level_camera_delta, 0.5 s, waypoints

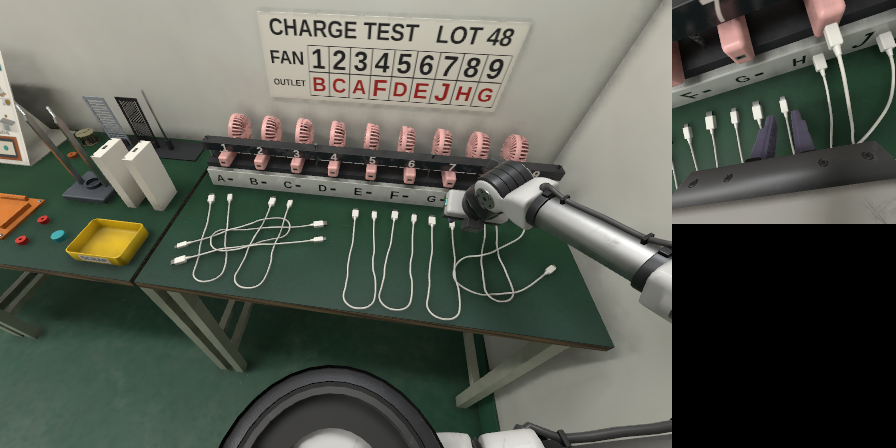R 281 504 457, 9 87 49, 98 1 -20, 21. Base. Camera 1339, 0 75 66, 100 0 0

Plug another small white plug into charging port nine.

R504541521500499499500 B500500500
